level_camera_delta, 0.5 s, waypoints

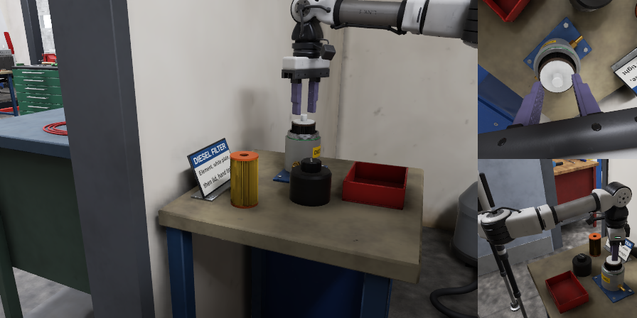R 156 156 908, -1 100 -1, -82 -1 -58, 40. Base. Camera 324, 0 30 96, 100 1 0

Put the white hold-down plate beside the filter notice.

R500517500501500500460
